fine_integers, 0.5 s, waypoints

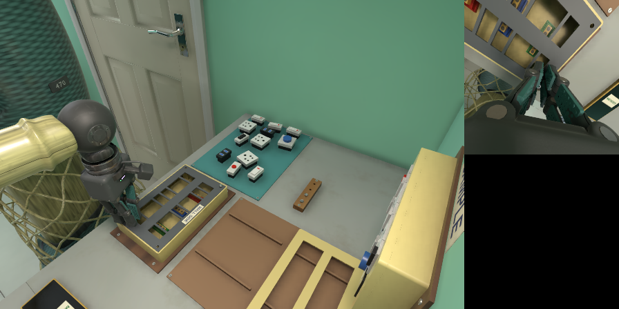R 551 -221 841, 0 0 -100, 11 -99 0, 8. Camera 924 -485 1321, -31 70 -64, 93 37 -4
55130,-22123,84126,-31344,-1793,25,771

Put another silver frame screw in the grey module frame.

54337,-23837,83895,-27944,14355,-32,27
